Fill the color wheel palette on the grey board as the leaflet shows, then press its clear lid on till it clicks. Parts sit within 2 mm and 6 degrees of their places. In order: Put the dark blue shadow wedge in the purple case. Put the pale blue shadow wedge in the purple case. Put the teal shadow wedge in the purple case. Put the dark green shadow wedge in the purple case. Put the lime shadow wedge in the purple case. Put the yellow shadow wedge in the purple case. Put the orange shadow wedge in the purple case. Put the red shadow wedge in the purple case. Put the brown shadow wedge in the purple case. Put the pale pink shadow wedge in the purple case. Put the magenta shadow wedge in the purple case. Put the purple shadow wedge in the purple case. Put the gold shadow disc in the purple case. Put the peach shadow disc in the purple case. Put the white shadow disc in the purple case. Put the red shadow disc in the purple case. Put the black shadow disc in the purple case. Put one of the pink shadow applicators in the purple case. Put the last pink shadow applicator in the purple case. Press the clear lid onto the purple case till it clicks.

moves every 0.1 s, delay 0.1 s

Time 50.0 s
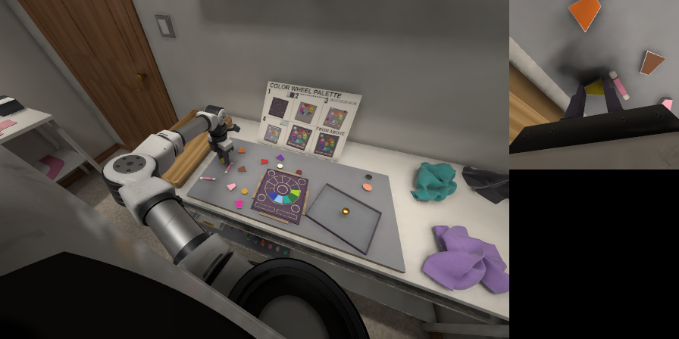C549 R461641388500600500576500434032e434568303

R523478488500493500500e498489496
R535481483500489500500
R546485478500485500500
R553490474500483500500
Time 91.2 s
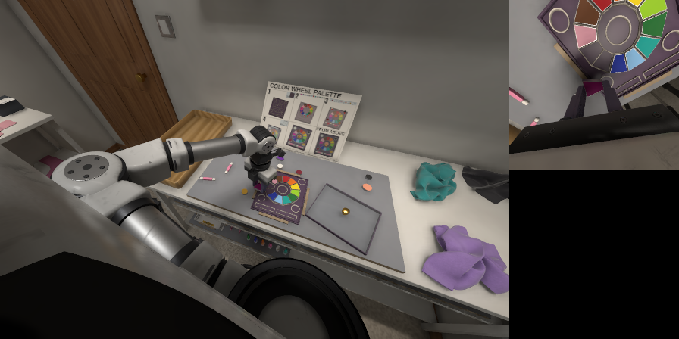C549 R503636345500600499577500436032e429559293

R524506516501476500500
R513505509501486500500
R506503504500493499500
hold
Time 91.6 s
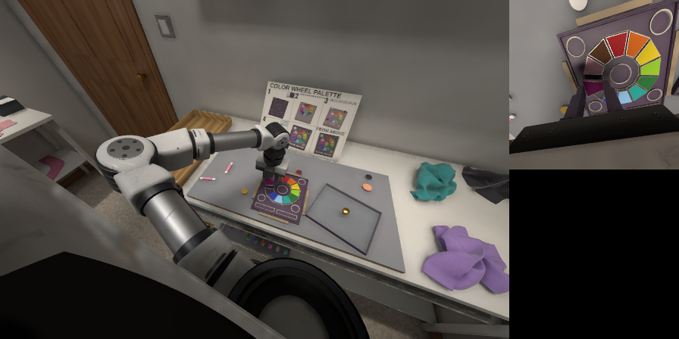C549 R512639351499600499593500463032e438560304

R500500500500500500500
hold
hold
hold
R500504501
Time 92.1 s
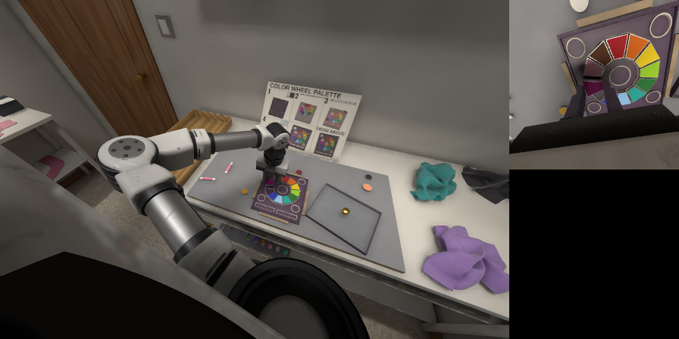C549 R517642355500600499594500465032e443563307

R500508501
R500509500
R499508500
R500506500
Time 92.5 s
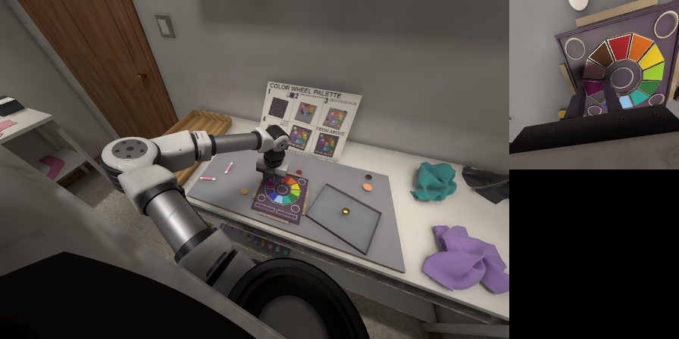C549 R512642352500600499593500463032e438561305

R500505501
R500503500
hold
hold
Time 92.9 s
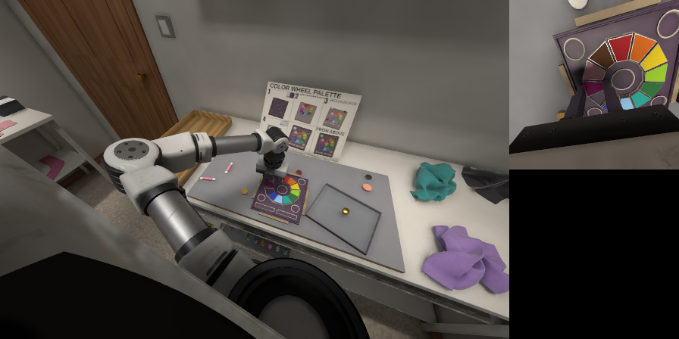C549 R517646355500600499594500465032e443566308

R500499500
R500496500
R500494500
R500493500
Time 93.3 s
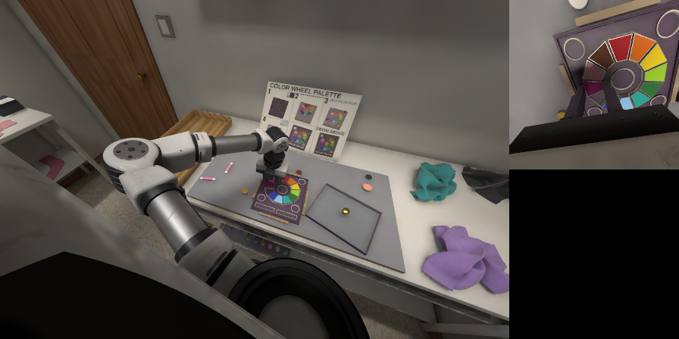C549 R517646355500600499594500465032e443565308

R500495500
R500497500
hold
hold
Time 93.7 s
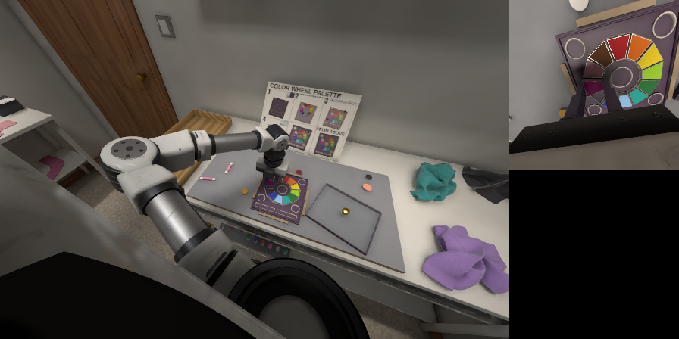C549 R517644355500600499594500465032e443564307

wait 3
R500502500
R500505500499500500500
R500506500
R500505500499499500500
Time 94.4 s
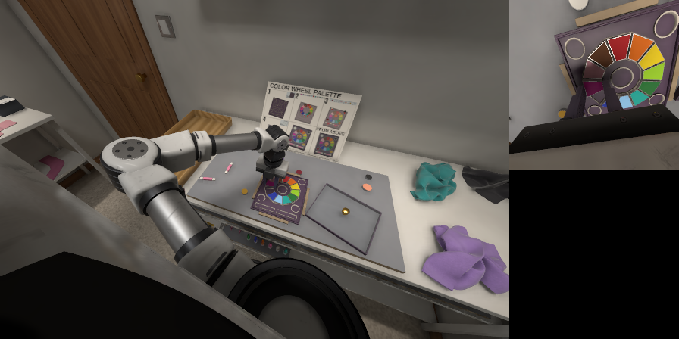C549 R517645355500600498594500465032e444565308

R500504500
R500503500
hold
R500501500
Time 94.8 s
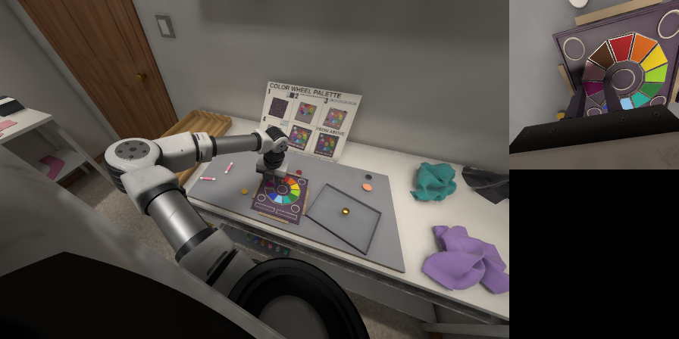C549 R517646355500600498594499466032e444566308

hold
hold
R500501500500500500510
R500501500500500500508
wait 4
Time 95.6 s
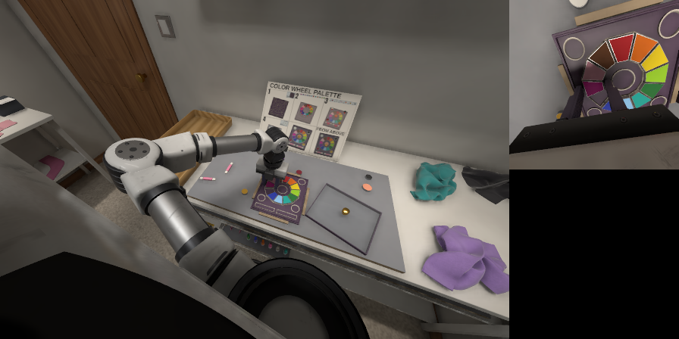C549 R517647355500600498594500466040e444566308

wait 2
R500494500500500500507
R500488501500501500500
R503484508500503500500
R506484517500506500500
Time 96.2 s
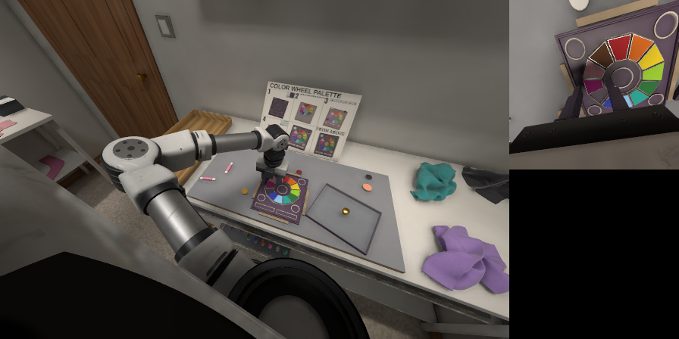C549 R518643356500600498593499464047e444564308

R511487530500511500500
R515492541501516499500
R519496550501519500500
R521499555501521500500
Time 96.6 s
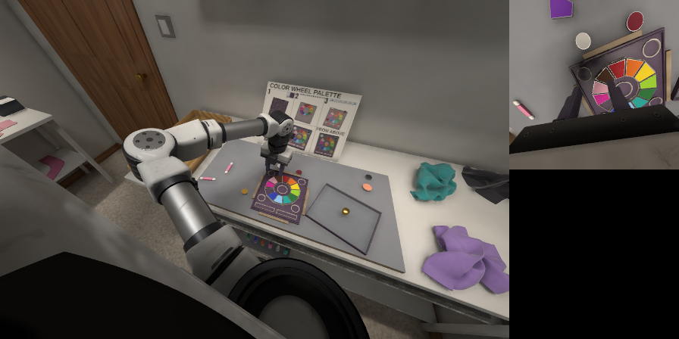C549 R522639369500600499586499448047e450564314

R521502554501520500500
R518504548501518500500
R514507538501515500500
R510509529501511500500
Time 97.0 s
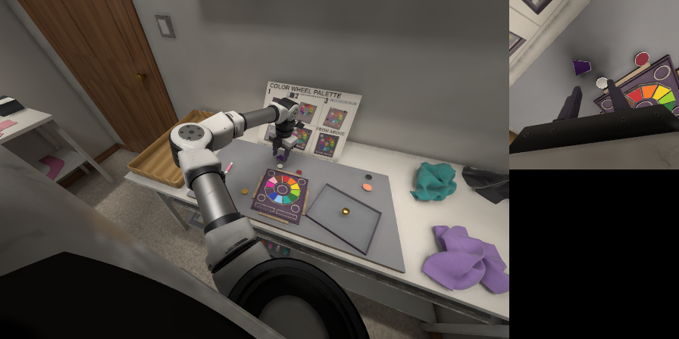C549 R527637388500600499565499424047e463567325

R506508518502506500500
R503506509501503500500
hold
R500501501
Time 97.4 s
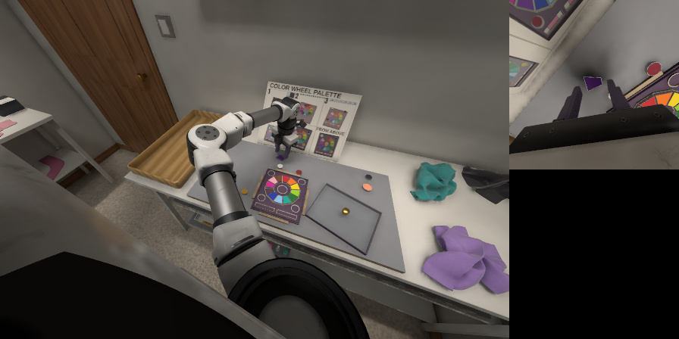C549 R533643397500600500562500421047e473572330

hold
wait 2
R500504500
R500509500
R501511500
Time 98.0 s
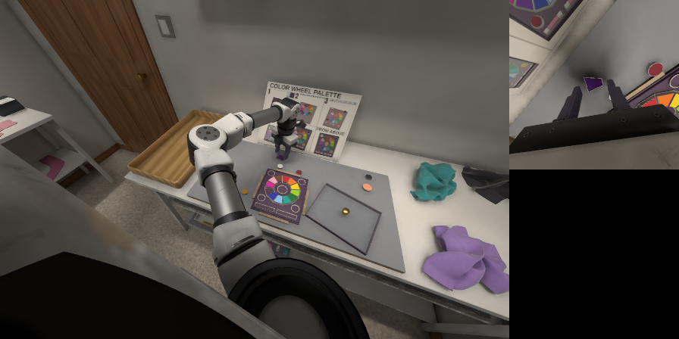C549 R533644397500600500562500421047e473573330

R501510500501500500500
R500508500
R499506500
R500503500
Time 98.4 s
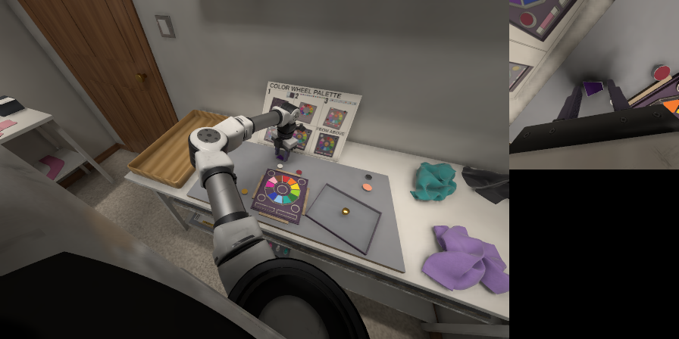C549 R533648397500600501562501421047e473575330

R500502500
hold
R500500500
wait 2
R500500500500500500480
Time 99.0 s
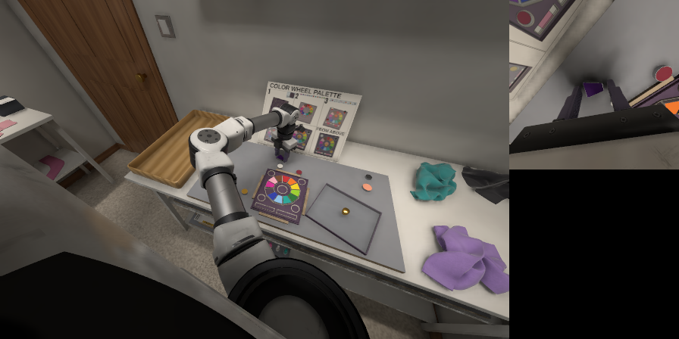C549 R533648397500600501562501421047e473575330

hold
hold
hold
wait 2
R500497500500500500494
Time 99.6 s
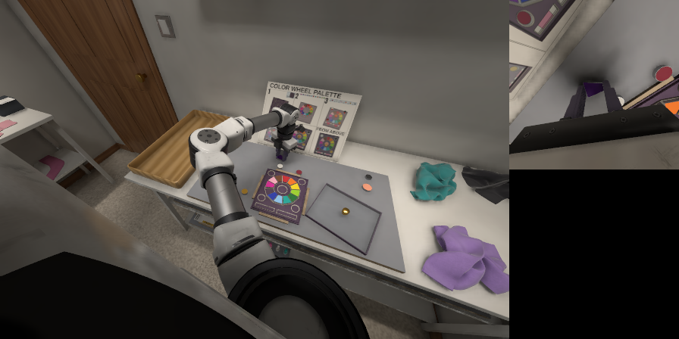C549 R533648397500600501562501421032e473575330

R500491500
R499485496500498500500
R496481490500494500500
R493482480500487500500
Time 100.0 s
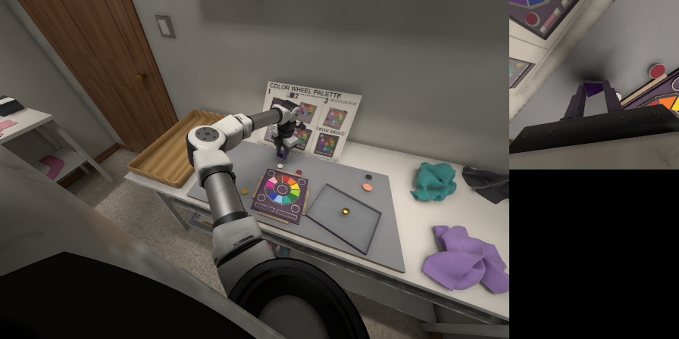C549 R528641392500600501562501422032e467570327

R489485468499480500500
R486491458499474500500e468489480
R484494453499470500500
R483497450499467499500
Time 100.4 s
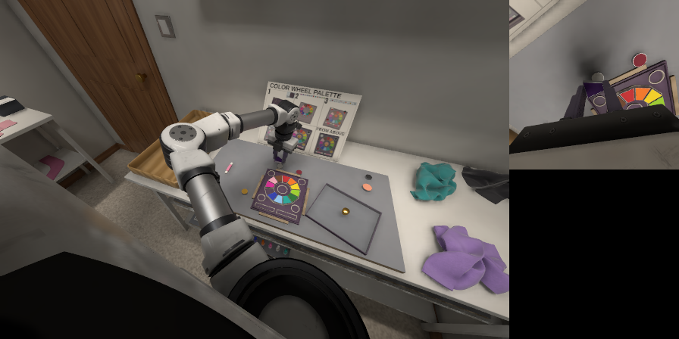C549 R528639382500600501584501446032e462567324

R482499448499467499500
R483501449499468500500
R485503453499470500500
R487506461499475500500
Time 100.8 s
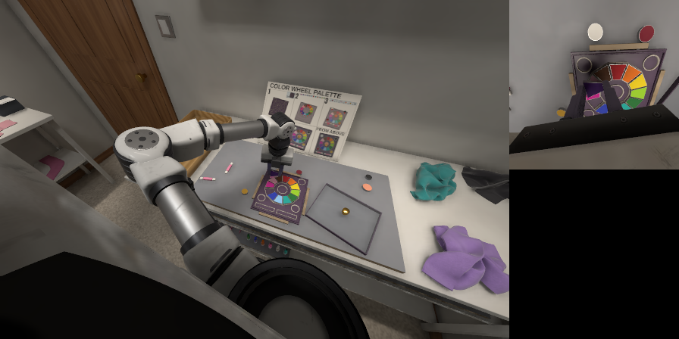C549 R521638361500600500599500489032e449562312

R489509470499481500500
R493510480499487500500
R497507489500493500500
R499504495500497500500
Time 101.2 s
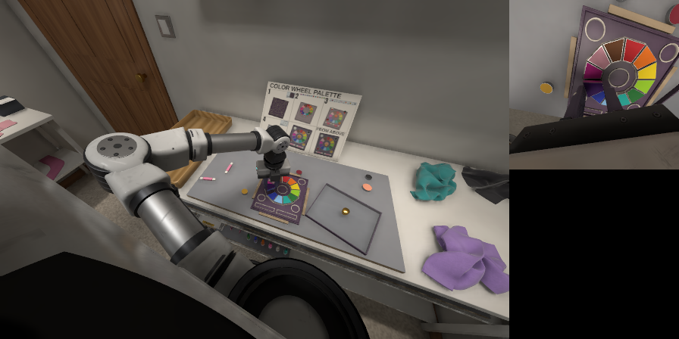C549 R517642349500600500599500515032e442560304

hold
hold
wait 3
R499504500500499500500
R499507500
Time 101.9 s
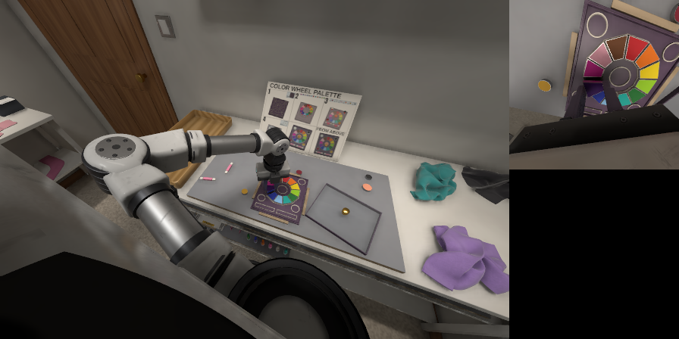C549 R517642349500600500599500516032e442560304

R500509500
R500508500
R500506500
R500504500
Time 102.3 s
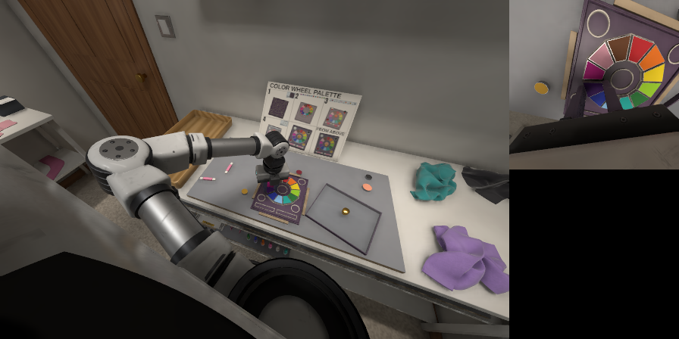C549 R517645349500600500599500517032e442562304

R500503500
hold
hold
R500501500500500500510
R500501500500500500508
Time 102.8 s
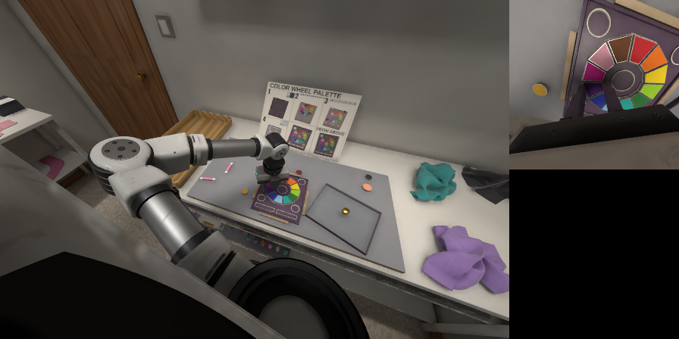C549 R517647349500600500599500517032e442562305

hold
hold
hold
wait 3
R500494500
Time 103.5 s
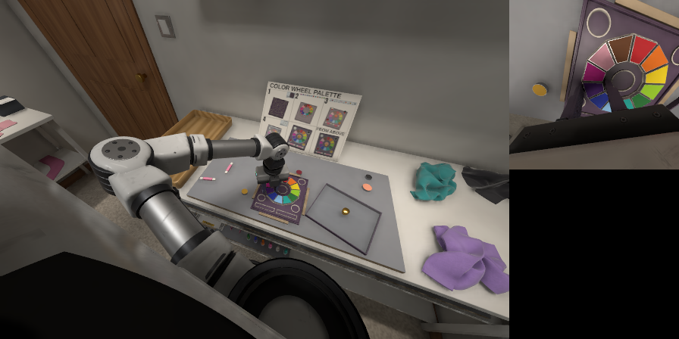C549 R517647349500600500599500517040e442562305

R498488500
R490486500
R478488500
R462492500
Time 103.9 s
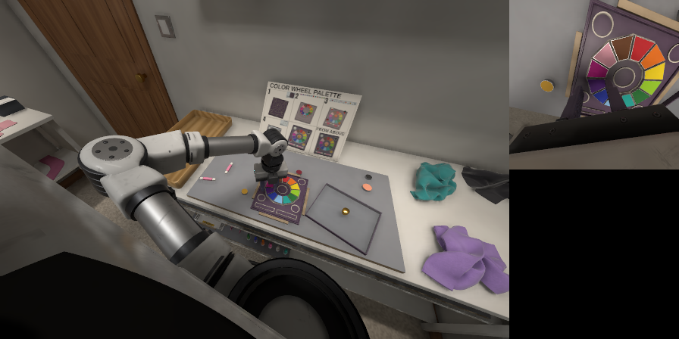C549 R512642349500600500599500517040e439559301

R450496500
R453501500
R464504500
R478506500
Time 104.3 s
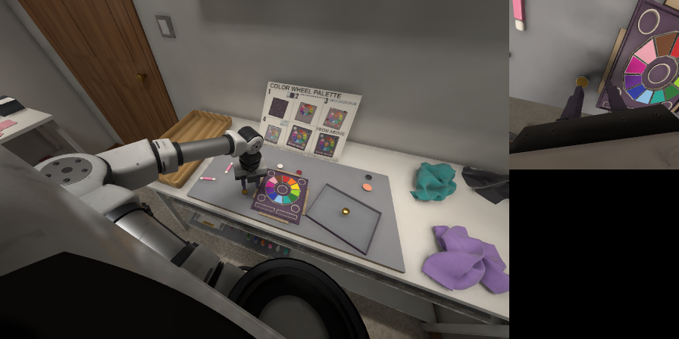C549 R496641349500600500599500517040e433559290

R488504500
R495502500
hold
hold
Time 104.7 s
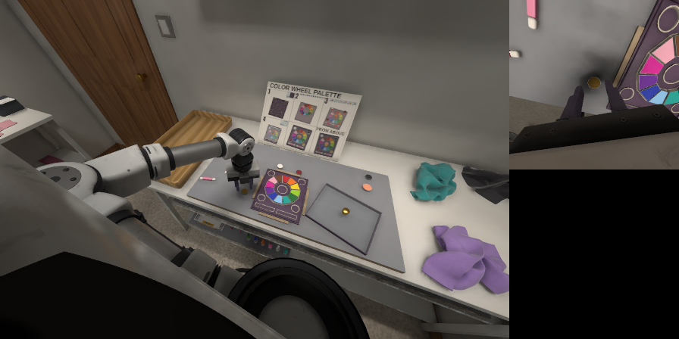C549 R491643348500600500599500517040e430560286

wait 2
R501505500
R501509500500501500500
R501511500e499508502
R500510500e499509502
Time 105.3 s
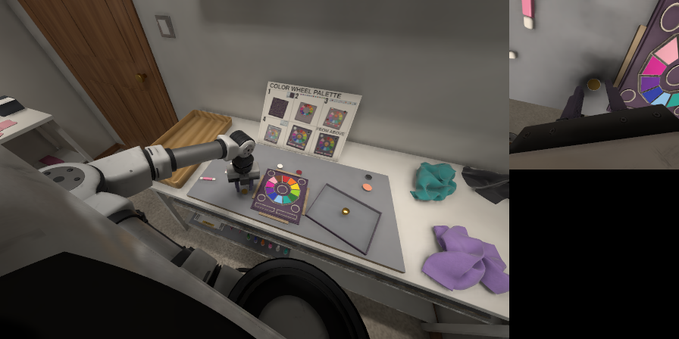C549 R491645349500600500599500516040e430561286

R500508500
R500505500
R500503500
hold
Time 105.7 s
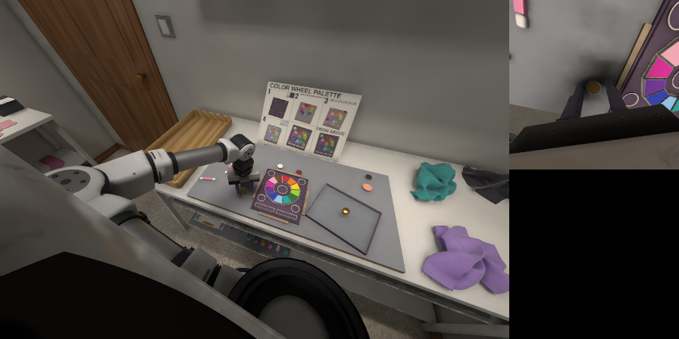C549 R491648348500600500599500516040e430563287

R500501500
hold
hold
hold
R500500500500500500480
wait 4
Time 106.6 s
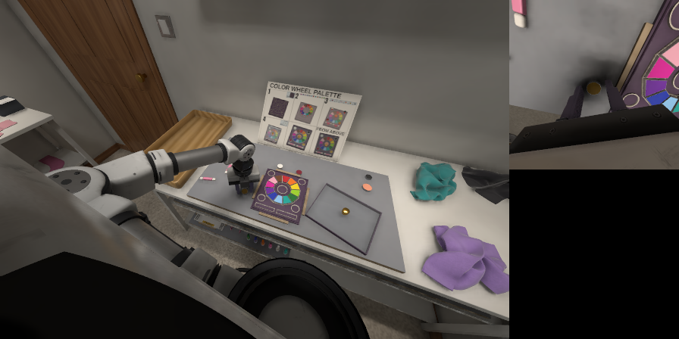C549 R491648348500600500599500516033e430563287

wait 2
R500500500500500500494
R500496500
R500490500
R504485498
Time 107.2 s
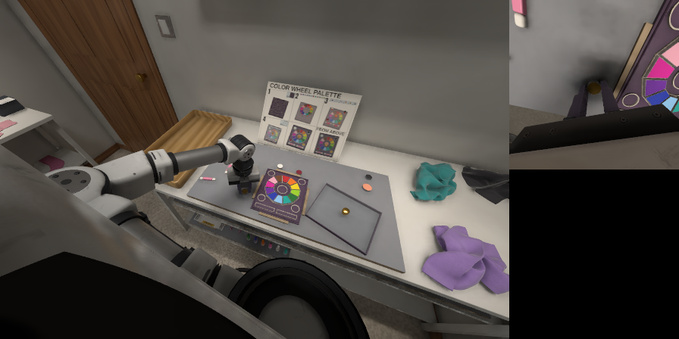C549 R491647349500600500599500516025e430562287

R510482495
R520482492
R532486487
R542491484
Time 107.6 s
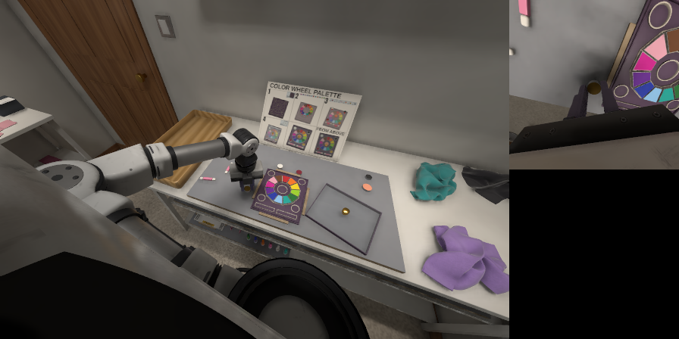C549 R497640346500600500599500516025e432558289

R548495481500499500500
R551497479
R552499479
R550500480
